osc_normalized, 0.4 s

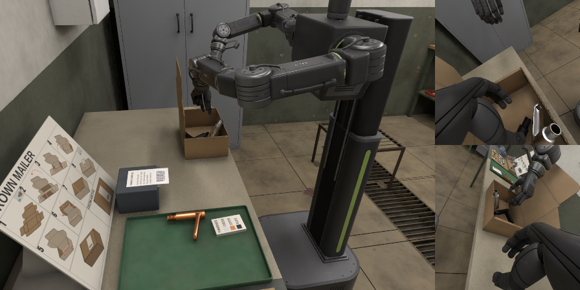R 364 -380 961, 0 1 -100, 50 86 1, 32, tips 12 17 104, 18 62 105, 4 61 105, -11 62 102, -24 63 92. L 443 -116 923, -17 18 -97, -14 97 20, 46, tips 12 -10 104, 20 -69 105, 5 -69 105, -8 -34 55, -18 -33 50. Base. Camera 607 941 1398, -16 -85 -51, -98 18 2

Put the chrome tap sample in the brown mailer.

[0.000, 0.000, 0.000, 0.000, 0.000, 0.000, 0.23, 0.000, 0.000, 0.000, 0.000, 0.000, 0.000, 0.000, 0.000, 0.000, 0.000, 0.000, 0.000, 0.000, 0.000, 0.000, -0.052, 0.074, -0.062, 0.061, 0.127, -0.405, -0.15, 0.000, 0.000, 0.000, 0.000, 0.000, 0.000, 0.000, 0.000, 0.000, 0.000, 0.000, 0.000, 0.000, 0.000, 0.000, 0.000, 0.000, 0.000]
